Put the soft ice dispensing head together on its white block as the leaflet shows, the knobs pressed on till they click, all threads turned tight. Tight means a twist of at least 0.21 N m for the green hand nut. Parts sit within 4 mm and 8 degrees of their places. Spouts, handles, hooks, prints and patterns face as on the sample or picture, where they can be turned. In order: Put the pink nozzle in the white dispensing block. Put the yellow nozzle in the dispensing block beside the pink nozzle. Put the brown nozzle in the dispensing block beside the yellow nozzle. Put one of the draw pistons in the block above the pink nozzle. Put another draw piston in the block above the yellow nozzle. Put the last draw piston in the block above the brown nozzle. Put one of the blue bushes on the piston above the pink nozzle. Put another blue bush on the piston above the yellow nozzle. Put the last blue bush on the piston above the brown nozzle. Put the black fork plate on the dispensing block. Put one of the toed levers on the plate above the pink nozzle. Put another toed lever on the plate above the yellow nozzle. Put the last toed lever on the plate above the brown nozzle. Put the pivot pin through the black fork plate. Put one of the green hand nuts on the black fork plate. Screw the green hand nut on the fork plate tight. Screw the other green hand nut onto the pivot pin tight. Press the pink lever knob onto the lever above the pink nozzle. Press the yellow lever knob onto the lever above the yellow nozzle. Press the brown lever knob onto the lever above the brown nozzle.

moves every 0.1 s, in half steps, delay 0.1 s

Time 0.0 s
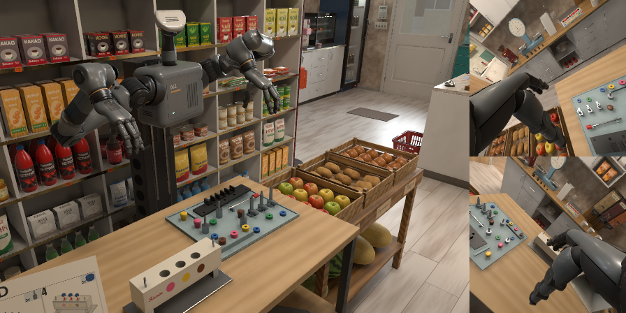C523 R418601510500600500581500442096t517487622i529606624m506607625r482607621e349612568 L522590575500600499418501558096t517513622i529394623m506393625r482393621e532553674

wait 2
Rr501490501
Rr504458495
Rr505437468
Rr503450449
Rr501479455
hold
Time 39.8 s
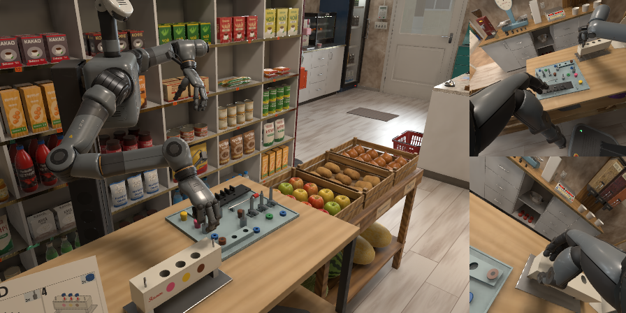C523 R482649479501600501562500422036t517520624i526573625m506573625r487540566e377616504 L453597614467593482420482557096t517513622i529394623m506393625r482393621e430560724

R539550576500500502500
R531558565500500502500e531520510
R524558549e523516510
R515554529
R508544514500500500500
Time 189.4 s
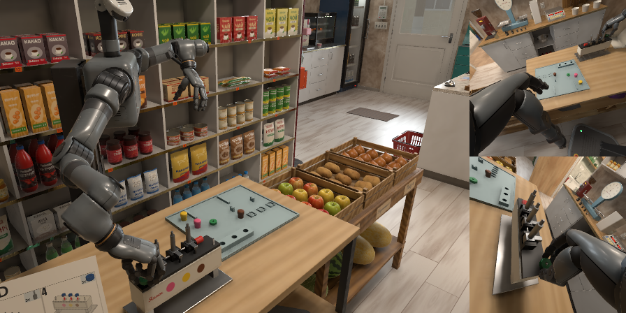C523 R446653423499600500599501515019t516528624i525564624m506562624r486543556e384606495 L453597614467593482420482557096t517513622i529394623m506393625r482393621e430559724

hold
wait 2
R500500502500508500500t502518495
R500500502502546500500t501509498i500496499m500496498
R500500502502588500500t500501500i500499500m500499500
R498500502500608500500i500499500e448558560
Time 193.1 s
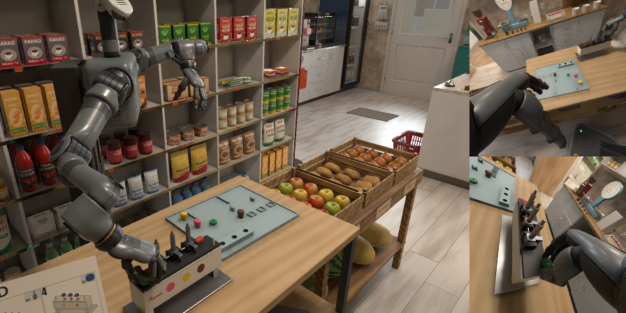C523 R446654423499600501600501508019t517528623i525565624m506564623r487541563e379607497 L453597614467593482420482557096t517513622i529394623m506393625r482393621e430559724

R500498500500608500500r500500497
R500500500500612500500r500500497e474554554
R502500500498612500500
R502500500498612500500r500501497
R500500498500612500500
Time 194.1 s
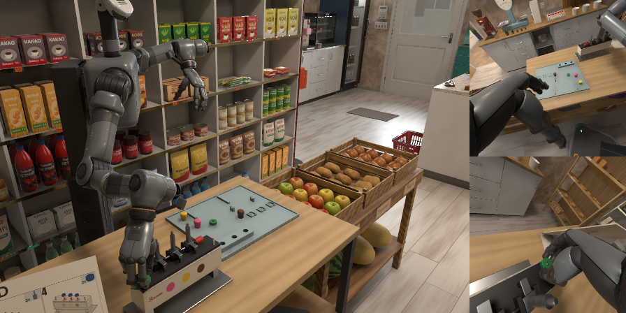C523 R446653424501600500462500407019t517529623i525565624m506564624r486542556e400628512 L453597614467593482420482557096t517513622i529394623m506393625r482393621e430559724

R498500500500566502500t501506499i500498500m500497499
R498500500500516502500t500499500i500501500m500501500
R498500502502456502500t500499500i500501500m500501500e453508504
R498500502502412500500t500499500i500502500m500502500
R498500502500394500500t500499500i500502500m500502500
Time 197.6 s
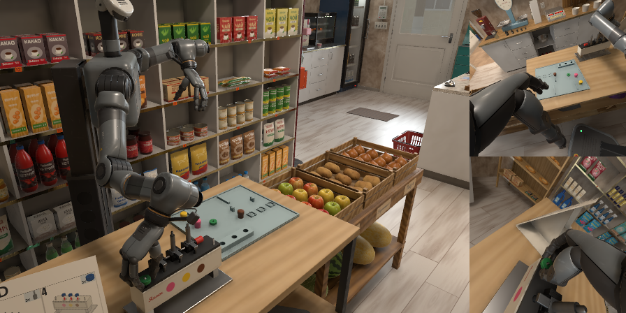C523 R447654423500600500434500425022t516527624i525566625m506566624r486543557e402626509 L453597614467593482420482557096t517513622i529394623m506393625r482393621e430559724

R496500501500392500500t500498500i500503500m500502500e390504512
R496500501500388498500i500502500
R498500500500388498500
R500498500500388500500t500499500m500501500r500499504
R500500500500388500500m500501500r500498506
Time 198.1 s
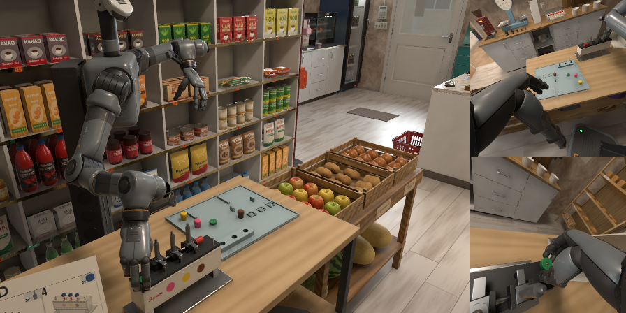C523 R446654423499600500527500404027t516525624i525569625m506568624r487542557e377622510 L453597614467593482420482557096t517513622i529394623m506393625r482393621e430559724

R500498500500388498500r500499507
R498498500502388498500m500501500r500500506
R498498498502388498500t501503500i500497500m500498501r500500504
R500498498500388498500t501505500i500495500m500496501
R502498498501394496500m500495500r500500501
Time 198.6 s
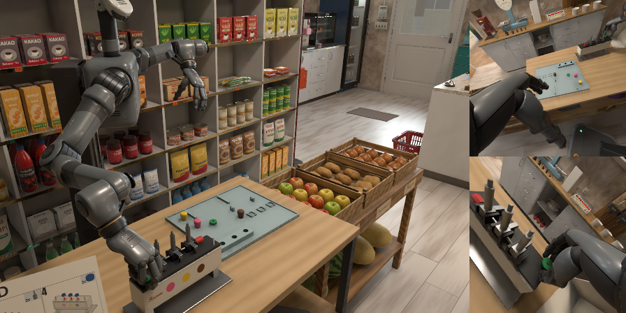C523 R446654423498600500597502474025t517526624i525568625m506568625r487540566e375607498 L453597614467593482420482557096t517513622i529394623m506393625r482393621e430559724

R502496500501432496500t500504499i500498499m500499499
Rt500513496i500495498m500497498r500500498
Rt501522492i499491497m500493496r500500497
R502496500502500500500t501522492r500500497
Rt502522493i499489497m500491496r500500497
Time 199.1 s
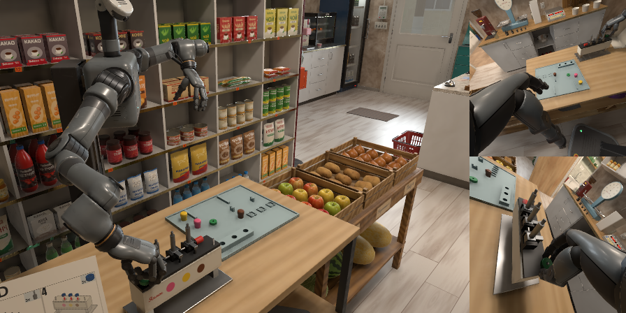C523 R446654423499600500599501514019t517529623i525565624m506565624r487540564e381603494 L453597614467593482420482557096t517513622i529394623m506393625r482393621e430559724

Rr500500497
R502496500500508500500m500491497r500500497
R502498500500546502500r500500497
R500498500500588502500
R500498500498608500500m500492497r500501497e438546552
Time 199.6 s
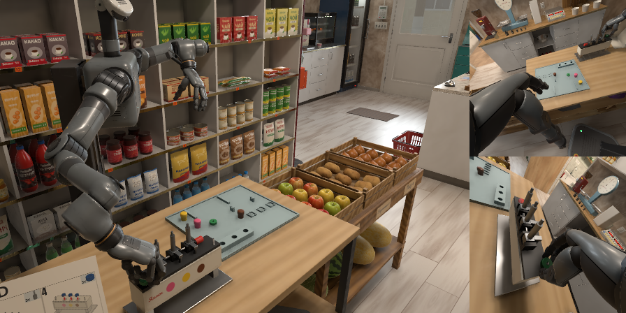C523 R446654423498600501598502482019t517529623i525565624m506564624r487541559e374606498 L453597614467593482420482557096t517513622i529394623m506393625r482393621e430559724

R500498500498608498500
R502498500498610498500
R502498500500610500500t503520493r500501499
R502498498500612500500
R500500498500614502500
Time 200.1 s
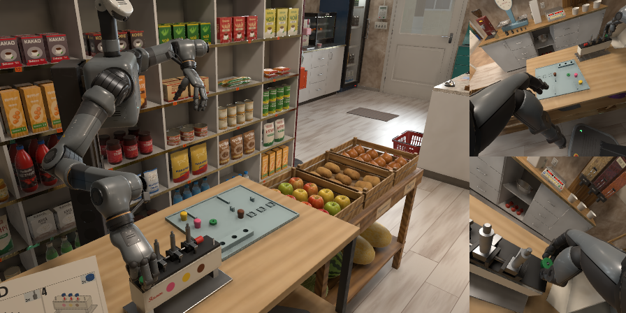C523 R446654424500600501536501407019t516529623i525565624m506564624r487542557e374620509 L453597614467593482420482557096t517513622i529394623m506393625r482393621e430559724

R500498500500612502500
R498498500500612502500
R498498498500614502500
R498498500502610502500t503516496i499493498m500494498
R498498500502570502500t501507498i500497499m500498499
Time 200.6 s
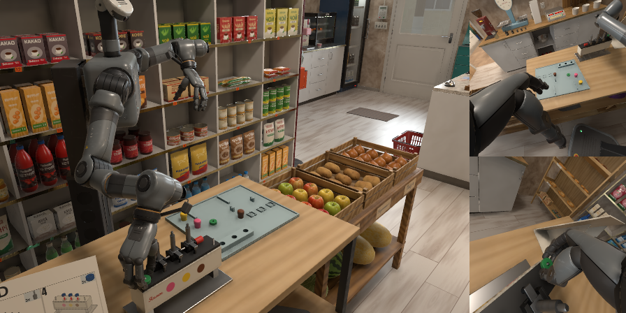C523 R447654423501600499446500416019t516529623i525564624m506564624r486542556e401625508 L453597614467593482420482557096t517513622i529394623m506393625r482393621e430559724

R498498500502520502500t500499500i500501500m500501500
R498498502502462502500i500501500m500501500
R496500501502416500500t501499500i500502500m500501500e409508508
R496500501500394500500t500498500i500502500m500502500
R498500502500390500500i500502500
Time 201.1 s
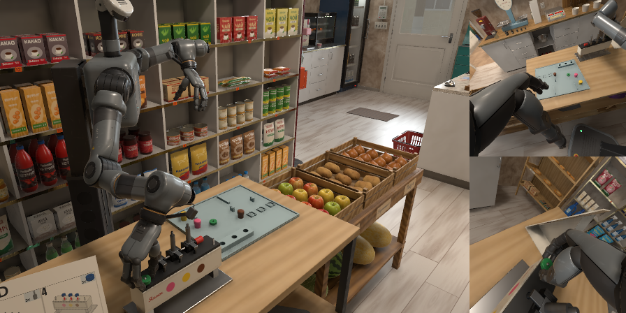C523 R446654423499600499474499403025t516526623i525567624m506567624r486542556e389625509 L453597614467593482420482557096t517513622i529394623m506393625r482393621e430559724

R498500500500388498500e402476500
R498500500502388498500t500499500m500501500r500499503
R498500500502388498500i500501500r500499505
R500500500500388498500m500501500r500499505
R498500500500390498500r500499506
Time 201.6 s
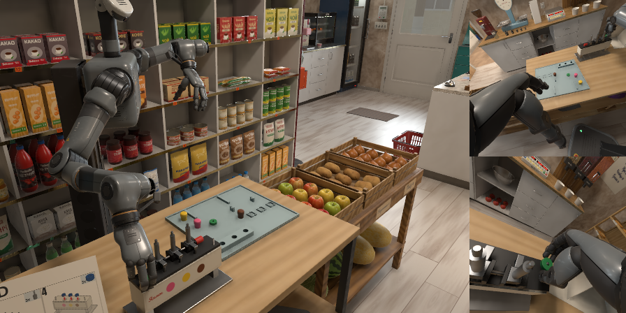C523 R446654424499600500570501428028t516525623i526569625m506568624r487541561e370615506 L453597614467593482420482557096t517513622i529394623m506393625r482393621e430559724

R498500498500392498500t501501500i500499500m500499500r500499506
R500498498502390498500t501504500i500495500m500496500
R502498498502392498500
R504496501501424496500t500501500i500499499m500499500
R502496500501468496500t500506499i500498499m500498499r500500499
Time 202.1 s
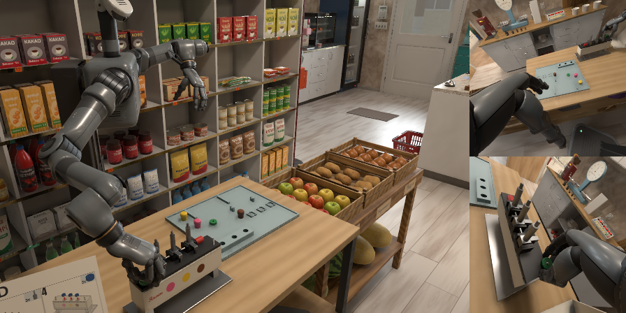C523 R446654423499600500600501508023t517526624i525566625m506565624r487540567e380602494 L453597614467593482420482557096t517513622i529394623m506393625r482393621e430559724

Rt501516496i500494498m500495498r500500497
Rt502524492i499490497m500491496
R502498500500504500500t501522493r500500497
R502500500502538502500i499489497m500490496r500500497
R500500500502582502500m500491497r500500497
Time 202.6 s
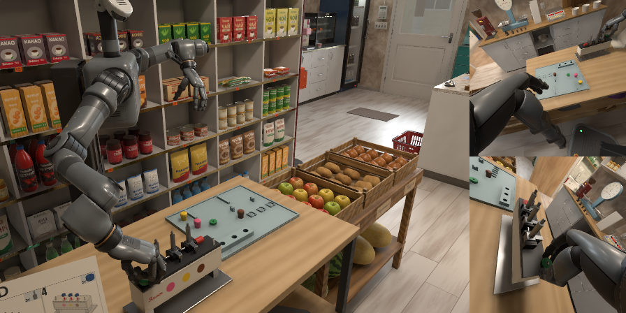C523 R446654423499600500599501511019t517529623i525565624m506564623r487540563e378603495 L453597614467593482420482557096t517513622i529394623m506393625r482393621e430559724

R500498500500606502500t502521493r500500497e430536550
R500500500498610500500r500500497
R500500500498610498500
R500500500498610500500t504521493r500501498e514556537
R502500500500612500500
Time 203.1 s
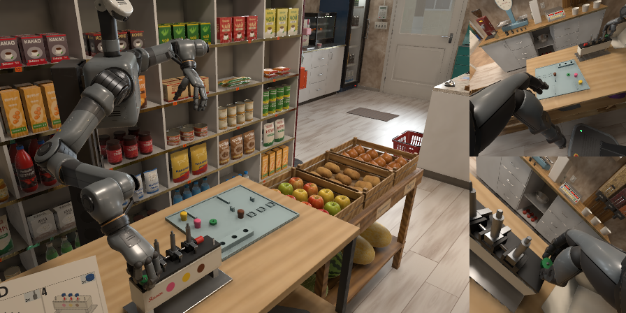C523 R446654424500600501566501425019t516529623i525565624m506564624r487540559e369614506 L453597614467593482420482557096t517513622i529394623m506393625r482393621e430559724

R500500500500614500500
R500500498500612502500r500501499
R500500498500612502500
R498500500500612502500e606510487
R498500500502612502500t503519494i499491497m500492497r500501499
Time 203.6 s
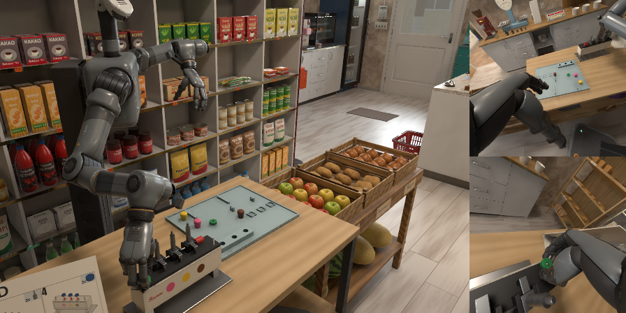C523 R446654424501600499468500405019t517529623i525565624m506564624r487542557e391624508 L453597614467593482420482557096t517513622i529394623m506393625r482393621e430559724

R498498500502578502500t501509498i500496499m500496499
Rt499500500i500501500m500501500r500499500
R498500500500474500500t500499500m500501500r500499501
R498500502500424500500t501499500i500502500m500501500
R498500502500396500500t501498500i500502500m500502500e391498508
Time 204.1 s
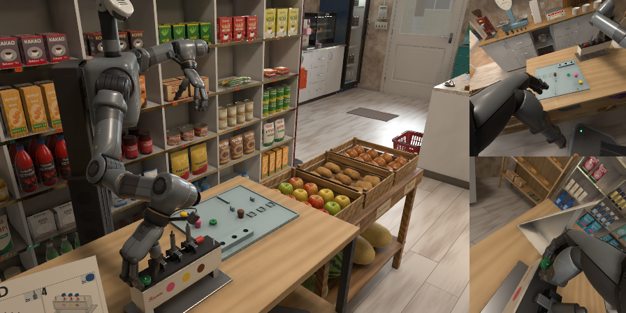C523 R446654423500600499451499413023t517526623i525567624m506566624r487542557e395624507 L453597614467593482420482557096t517513622i529394623m506393625r482393621e430559724

R498500500500388500500
R498500500500388500500
R500500500500388498500i500499500
R500500500500386498500
R500498500500386498500t500499500i500500501m500501500r500499503
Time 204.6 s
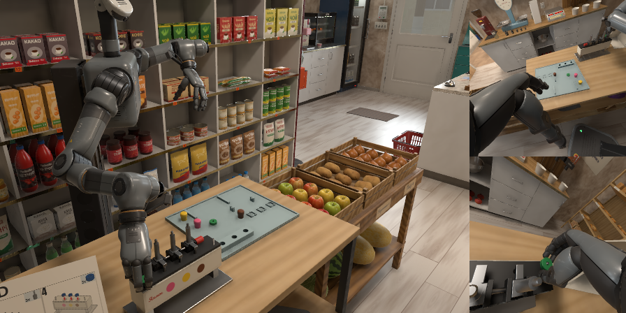C523 R446654423499600500540501409026t517525623i525567624m506567624r487542557e371616507 L453597614467593482420482557096t517513622i529394623m506393625r482393621e430559724

R498498500500390498500i500501500r500499505
R498498500502394498500
R500498498502396498500t500505500i500496500m500496501r500499507
R502498498500394498500i500501500
R504496501501414496500t500501500m500501500
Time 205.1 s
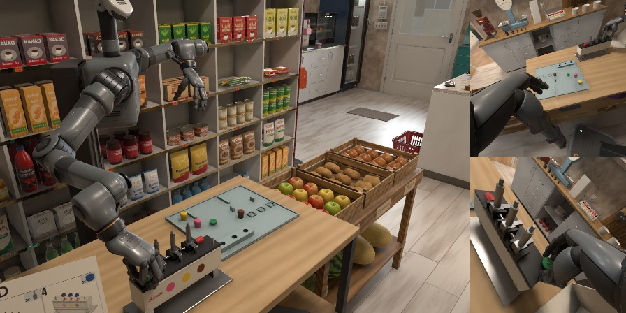C523 R446654423498600500599502485025t517527623i526569625m506566625r487540565e375602496 L453597614467593482420482557096t517513622i529394623m506393625r482393621e430559724

R501496504503454496500t500507498i500494498m500499498r500501500
Rt501517495i499487497m500495497r500500497
R499496506500498500500t502518495m500494498
Rt503517495i499492498m500494498r500500497
R502498502500520502500t503517495i499491498m500493498r500500497
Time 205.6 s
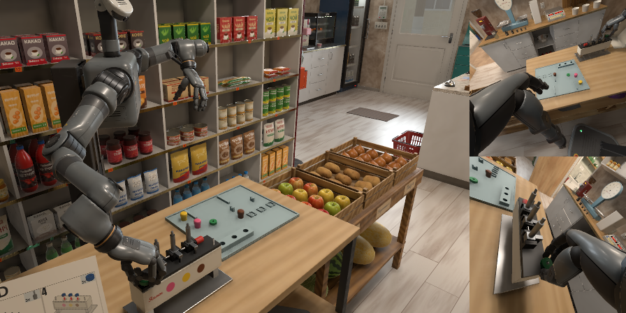C523 R446654423499600500599501515020t516529623i525566624m506565623r487540564e380600493 L453597614467593482420482557096t517513622i529394623m506393625r482393621e430559724

R502498502500562502500t503518495m500493498r500500497
R499498504500594500500t504520494i499490498m500493498r500500497e433540547
R499498504500606498500t504522493i499489497m500493497r500500497e451558554
R502498502500610498500
R504498503500612500500i499487496m500491496r500501498e502556543
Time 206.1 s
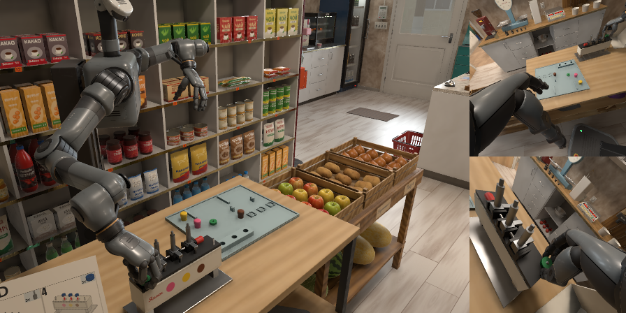C523 R446654423499600501586501449019t515530623i525567624m506564623r487540559e368611504 L453597614467593482420482557096t517513622i529394623m506393625r482393621e430559724

R504498503498612500500
R504498501498614500500
R504498501498614500500t505521493i499488497m500492497r500501499
R504498499498614502500
R504498499500616502500e603518490
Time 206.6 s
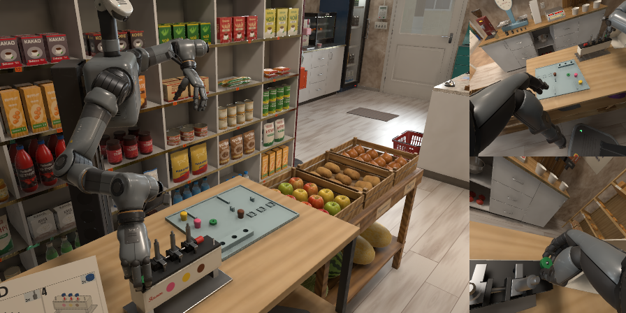C523 R446654424500600501500501400019t515530623i525566624m506563623r487542557e384623509 L453597614467593482420482557096t517513622i529394623m506393625r482393621e430559724

R502498498500614502500
R502498498498600502500t503514496i499492498m500495498r500501499
R502498498498558502500t501504500i500498500m500499500r500501500
R500498498500504500500t500499500i500501500m500501500r500499500
R500498498500448500500t501499500i500502500m500501500r500499501
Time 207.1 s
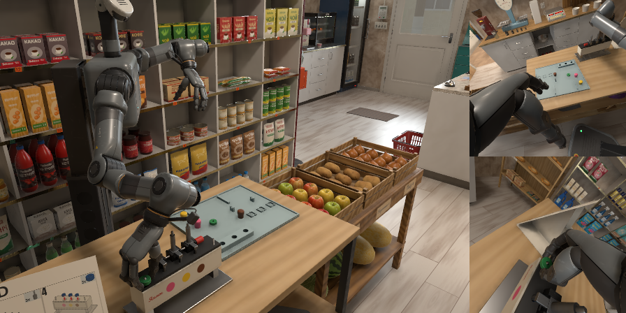C523 R446654424500600500433500426022t515528624i525567625m506565624r486542557e402624507 L453597614467593482420482557096t517513622i529394623m506393625r482393621e430559724

R500500498498408500500t501499500i500502500m500502500e403502509
R498500500498392498500t500499500i500503500
R498500502500390498500i500501500
R498500500500390498500t499499499i500499500m500501499
R500498500500388498500i500499500m500500499e419456487
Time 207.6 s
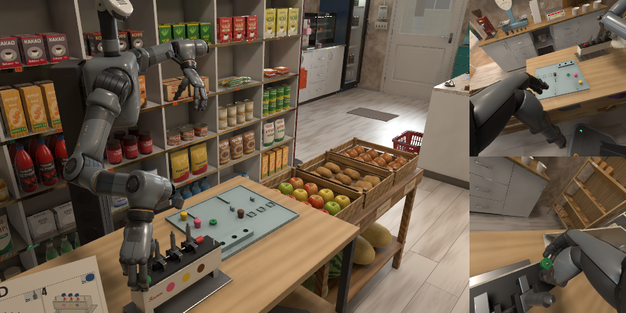C523 R446654424499600501511501401025t516526624i526569625m506567624r487542558e377621509 L453597614467593482420482557096t517513622i529394623m506393625r482393621e430559724

R500498500500388498500
R500498498500388498500
R498498498500390498500
R500498498501392496500t501502501i500497500m500503502r500499509
R502498498501392496500t501503501i500495500
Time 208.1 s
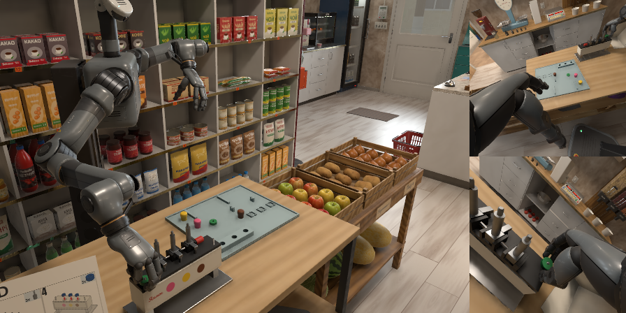C523 R446654423498600500591502458026t515525623i525569625m506567623r487542558e370606500 L453597614467593482420482557096t517513622i529394623m506393625r482393621e430559724

R504496501501400496500t501504501i500499500r500499507
R502498502502438498500t501504499i500495499m500497499r500500502
Rt501514496i499489497m500493497r500500498
Rt502523492i499485496m500489496r500500497
Rt502523492i499484495r500500497
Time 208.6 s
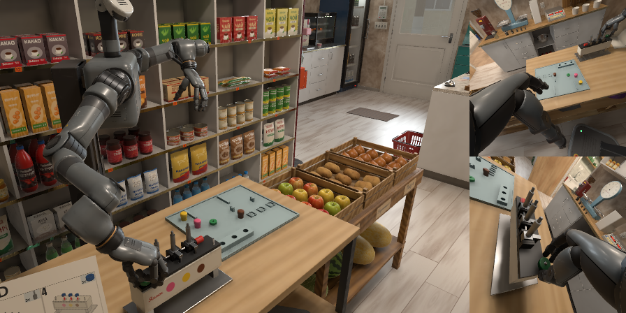C523 R447654422500600500599500514025t517527624i526572626m506564623r487540565e380601493 L454597614467593482420482557096t517513622i529394623m506393625r482393621e430559724

Rr500500497
R498498510502508502500r500500497
R498498512502546502500r500500497
R498498512502584502500t504519494i499483496r500500497e433536543
R500496512502602500500t505519494m500497499e449556556
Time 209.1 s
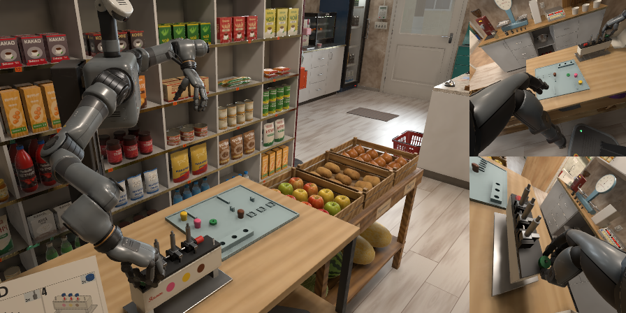C523 R445655422499600500599501490016t514532622i525568624m506560621r487540560e372605498 L453597613467593482420482557096t517513622i529394623m506393625r482393621e430559724

R504496511500606500500m500495498r500501498e472560554
R508496510500610500500e496560546
R507496507500612500500e524558537
R509496506498614500500t508518494i499486497m500495498r500501499
R511496504498614500500
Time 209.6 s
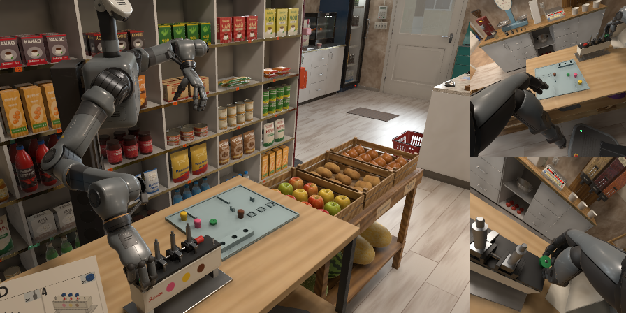C523 R445654423499600501536502407014t513532622i525568625m506559621r487542558e374620509 L453596614467593482420482557096t517513622i529394623m506393625r482393621e430559724

R510496502498612500500
R510496500498614500500t508517495i499488497m500497499r500501499
R511496498498614502500t508514496i499490497m500499500e612506488
R511496496498608502500t507511497i499493498e613490482
R509496496498572502500t502505499i500497500m500499500
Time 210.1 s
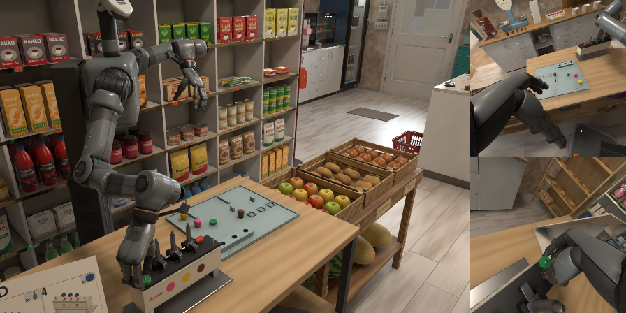C523 R445654424500600501439500421016t513531622i525567625m506559622r486543556e400625508 L453597615467593482419483557096t517513622i529394623m506393625r482393621e430559724

R507498495498522500500t500500499i500501500m500500499r500499501
R507498495498464500500t500499500i500501500m500501499
R505498497498418498500t501499500i500502500
R505498497498396498500t501499500i500502500m500502500e395498509
R505498497498388498500t501498500i500503500m500502500
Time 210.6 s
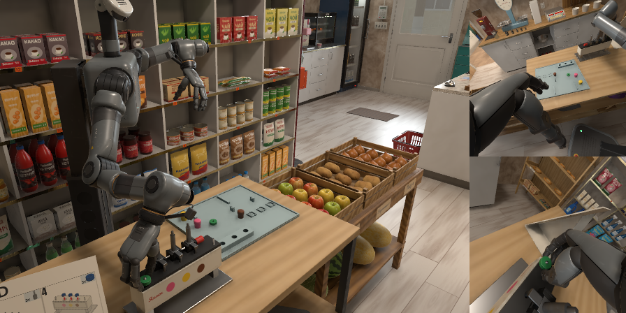C523 R445654424499600501474500404021t512528622i526570625m506562622r487542557e389625509 L453596615467593482420482557096t517513622i529394623m506393625r482393621e430559724

R506498499498388498500t501498500i500501500m500502500
R504498501498388498500t501498500
R502498502500388498500t500499500
R502498502500388498500
R502500502500392498500t500501500m500499499
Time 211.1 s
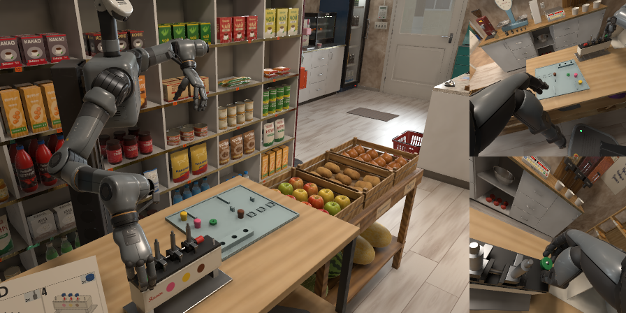C523 R446654423499600500562501422025t513526622i526571625m506565622r487542557e369614506 L453597614467593482420482557096t517513622i529394623m506393625r482393621e430559724

R502500502500392498500t504500501i500496499m500505502r500498507
R502500502502392500500t504503501i499493499r500498509
R504498503500392498500t503501500i500497499m500503502
R504498503500424498500t501507499i500495499m500497500r500500502
R502498502500468498500t501509498i500496499m500496499r500501498
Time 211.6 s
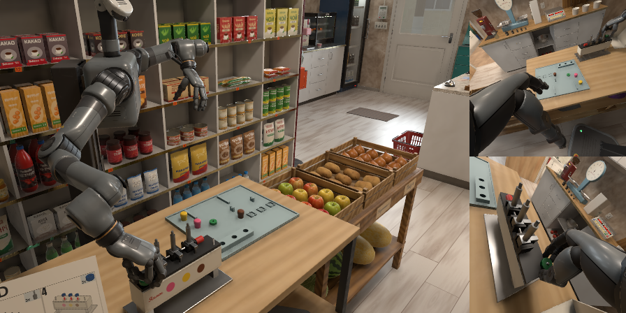C523 R446654424499600500600501508025t517526623i525566624m506569624r487540566e379602494 L453597614467593482419482557096t517513622i529394623m506393625r482393621e430559724

Rt500511497i500496499m500495499r500500497
Rt500512497i500495499m500496499r500500497
R502500500500502500500t500512497i500494499m500496499r500500497
R502500500500538502500t500513497m500495499
R500502500502582502500t501515496i499493498r500501498
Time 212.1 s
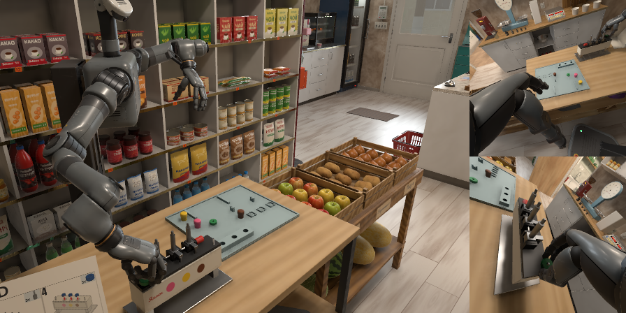C523 R446654424499600500599501511021t518528623i525565624m506565623r487541562e377603495 L453597614467593482420482557096t517513622i529394623m506393625r482393621e430559724

R500500502500602500500t501516495m500495498r500501498e433536547
R500500502500604500500t502517495i499492498m500494498
R500500500500604500500t503517495i499491497m500492497
R500500500498606500500e508552536
R500500500498608500500t504519495i499489497m500491497r500501498
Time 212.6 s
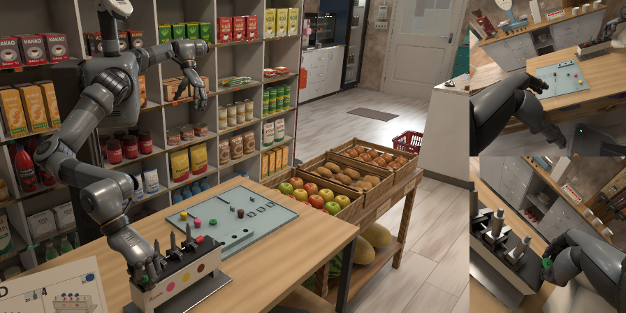C523 R446654424499600501560501420020t516529623i525565624m506565624r487542559e368613506 L453597614467593482420482557096t517513622i529394623m506393625r482393621e430559724

R500500500500610500500t504520494
R500500500500612502500
R498502500500612502500t503522493i499488496m500490496
R498502500500612502500
R498500500502614502500e615500484
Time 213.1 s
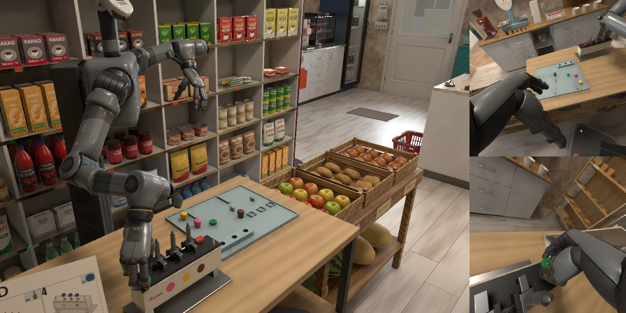C523 R447654424501600499472500404019t517529623i525565624m506565624r486542557e390624508 L453597614467593482420482557096t517513622i529394623m506393625r482393621e430559724

R498500502502588502500t501511497i499494498m500495498
R498500502502542502500t501500500i500500501m500500501
R498500502500484500500t500499500i500501500m500501500
R495500503500432500500t500499500i500502500m500501500
R496502501500400500500t500499500i500502500m500502500
